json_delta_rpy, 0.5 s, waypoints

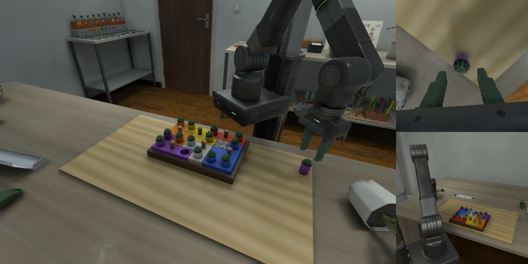R 205 464 92, 1 0 -100, -14 -99 0, 43. Base. Camera 715 707 454, -40 -74 -54, -88 48 0

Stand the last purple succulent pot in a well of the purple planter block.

{"arm": {"position": {"x": 0.9, "y": 0.3, "z": -52.2}, "rotation": {"roll": 0.0, "pitch": 0.1, "yaw": 0.0}}, "base": {"forward": 0.0, "left": 0.1, "turn_left": 0.0}}
